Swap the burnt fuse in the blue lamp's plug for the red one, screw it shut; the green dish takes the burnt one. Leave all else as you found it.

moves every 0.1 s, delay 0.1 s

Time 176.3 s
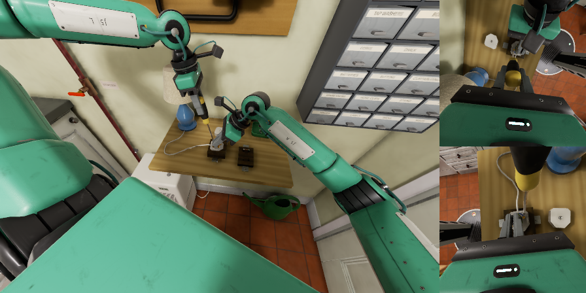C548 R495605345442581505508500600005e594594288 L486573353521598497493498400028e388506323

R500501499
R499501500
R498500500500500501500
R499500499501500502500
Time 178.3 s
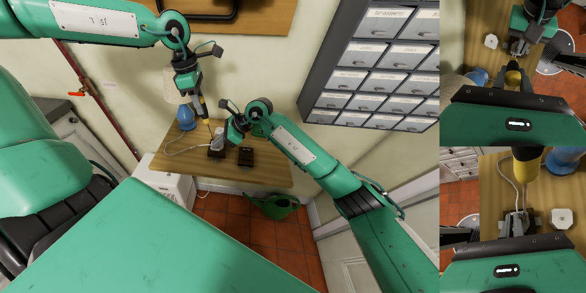C548 R495607345436576506509500600005e596599286 L486573353522598497493498400028e388506323

R501498499500500500510
R501498499500500500509
hold
hold
R501498499
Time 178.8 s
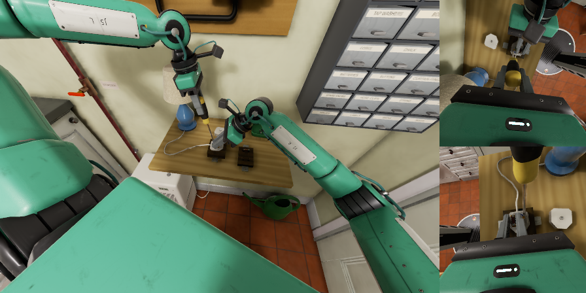C548 R495607346436576506509500600014e595598286 L486573353521598497493498400028e388506323

R502496498 L500500499
R504492501 L498497498e499502501
R506489506 L496491497e497503499
R508488514500501500540 L492486496
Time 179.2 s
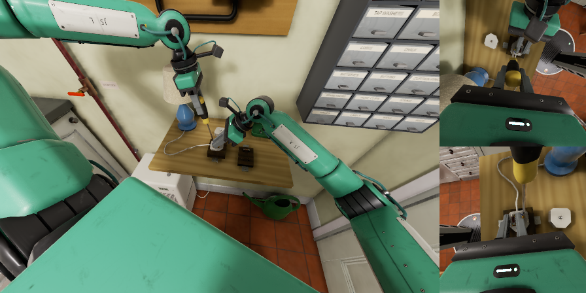C548 R496604346436576506509500600014e596597286 L485572353521598497493498400028e387506322

R509489523500501500540 L487484494
R508494532500503500540 L483484493
R506502539501506500526 L481486492
R503508540501508500500 L484490493
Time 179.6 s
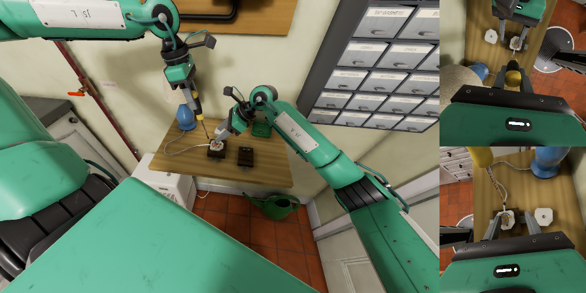C548 R499601358436577508513500599070e592591290 L479566351521598497493498400028e380510318

R500512537500510500500 L490493494
R498513529500510500500 L495496496
R499512520501508500500
R499509511
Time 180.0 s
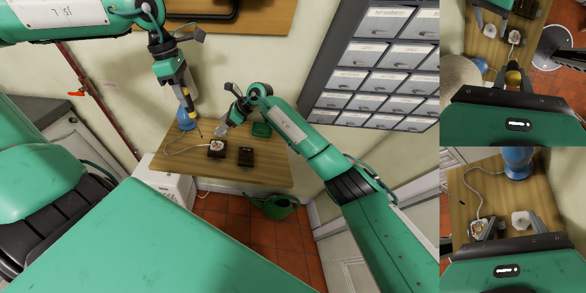C548 R499607373438577516526501597070e587590292 L475564349521598497493498400028e377512316

R500505504501502500500
hold
hold
hold
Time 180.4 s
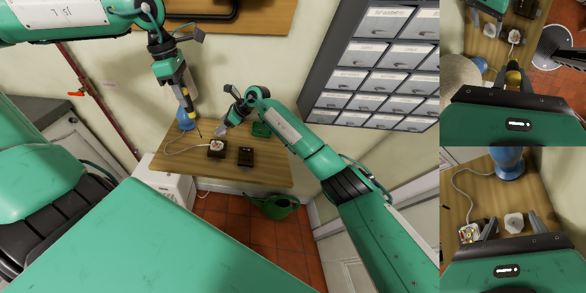C548 R499609375438576518528500596070e586591292 L475564349521598497493498400028e377512316

R501500499
hold
hold
hold
R500496496500500500460
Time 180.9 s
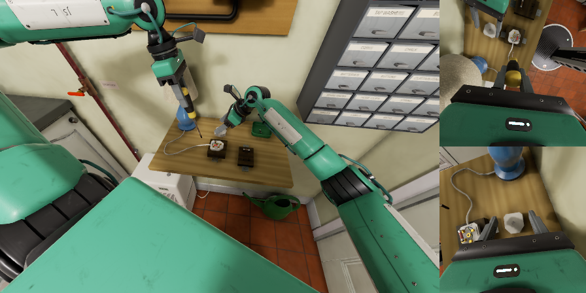C548 R499609375438576518528500596070e586591292 L475564349521598497493498400028e377512316

R499492493500500500460
R499488489500499500460e501501499
R499485485500498501471
R497484479501496503500
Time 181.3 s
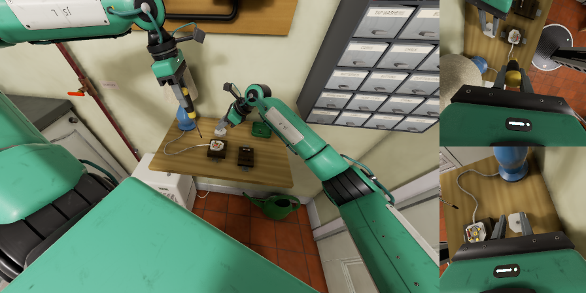C548 R498605371438576517527500596024e587591292 L475564349521598497493498400028e377512316

R496486473501493505500
R496490469501491507500
R496494468501490507500
R495497468501492506500
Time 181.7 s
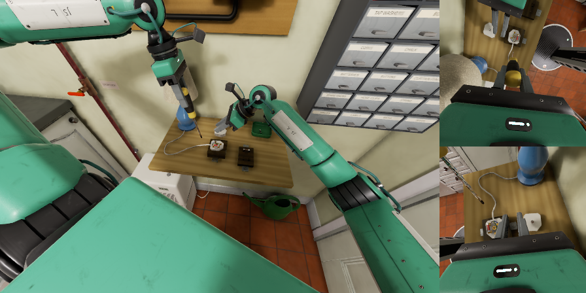C548 R496600359429570511515500599019e592596288 L475564349521598497493498400028e377512316

R496499469501494504500
R497501472
R498501477500499501500
R498501484
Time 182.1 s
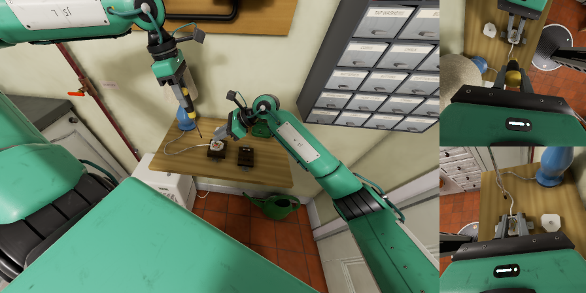C548 R495601348426567508510500599019e596601284 L475564349521598497493498400028e377512316

R499501490
R500500495
hold
hold
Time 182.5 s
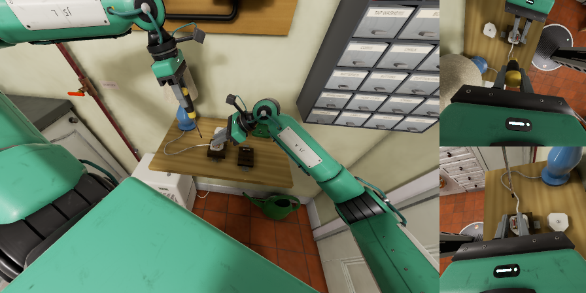C548 R495601345426567507510500600019e597602283 L475564349521598497493498400028e377512316

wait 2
R500499498500500500494 L503500499
R500500498 L506501501
R501501499 L512504503
R501502499 L517507504
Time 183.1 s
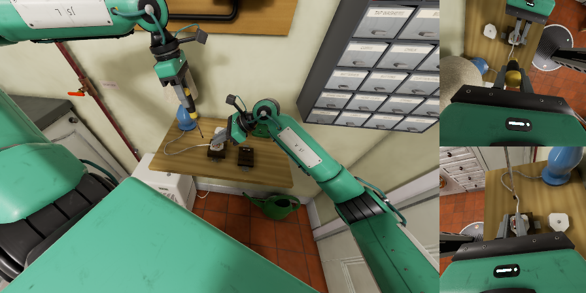C548 R495602345426567507510500600013e597602283 L478565350521598497493498400028e380510318

R501503499 L518509505
R501504498 L517510504e516493512
R500504498 L513511502
R500505499 L509511501
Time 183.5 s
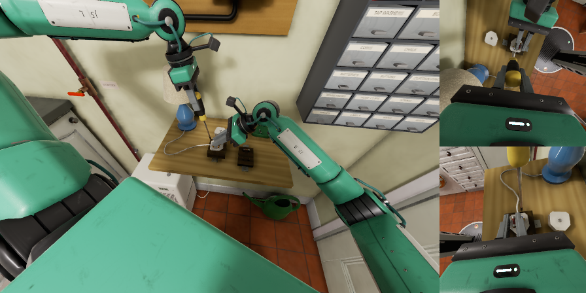C548 R495603345426567507510500600013e597603282 L484570352520598497493498400028e385506321

R500505499 L505509499
R500504498 L503506499
R500503498 L501503498
R501502499 L501503499
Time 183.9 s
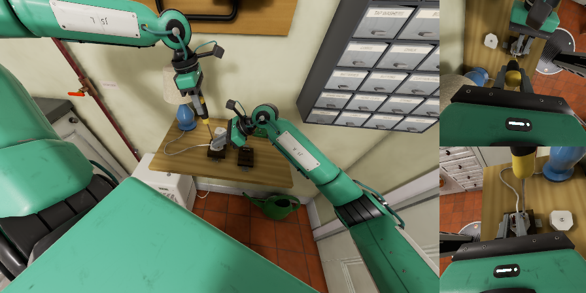C548 R495606345426567507510500600013e597605282 L486573353521598497493498400028e388506323

L501503499
hold
R500499499500500500487
hold
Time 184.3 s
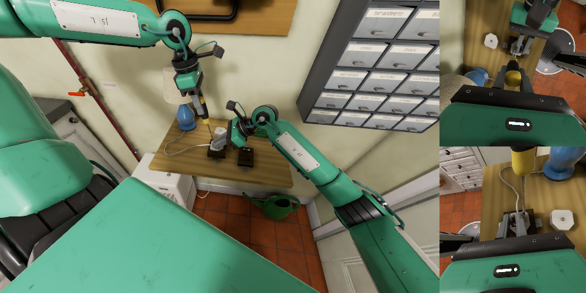C548 R495606346426567507510500600005e597605282 L486573353521598497493498400028e388506323

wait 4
R501499499
hold
R502499498
R503499498500500499500
R504499498500500497500
R504500499499500494500
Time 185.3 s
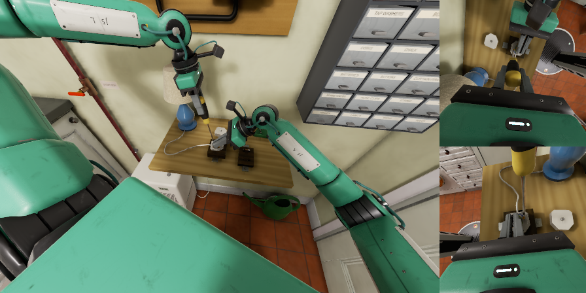C548 R495606345427568508510500599005e598604282 L486573353521598497493498400028e388506323

R502500499499500492500
R502501499499500491500e494488509
R501503499499500492500
R501504499499500494500
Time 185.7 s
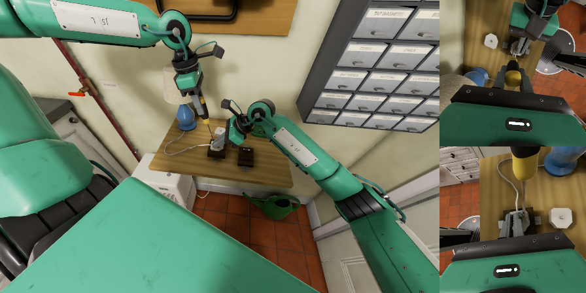C548 R495607346435576507510500600005e596599285 L486573353521598497493498400028e388506324

R501506499
R501508499
R500509499
R500509499
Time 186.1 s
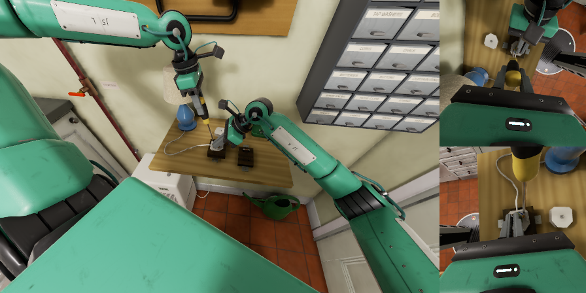C548 R495607346437577507510500600005e596599286 L486573353521598497493498400028e388506324

R500508499
R500506499
R500503499
R500500499
R500498499
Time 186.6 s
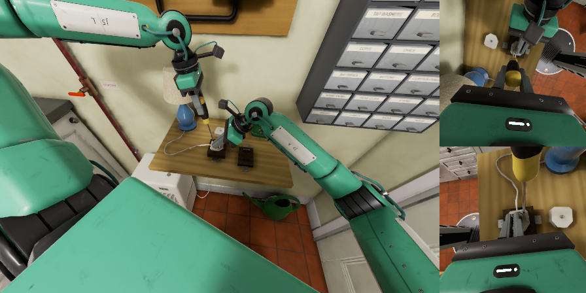C548 R495607346437577506510500600005e596598286 L486573353521598497493498400028e388506324

R500497499
hold
hold
R500497499500500500510
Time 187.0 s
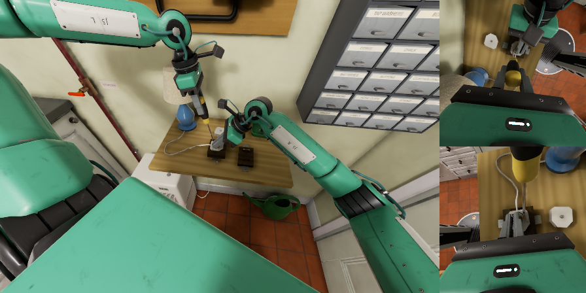C548 R495607345438578506510500599005e595598286 L486573353521598497493498400028e388506323

R500497498500500500509
hold
R502498499 L500502499
R503496500 L500500499
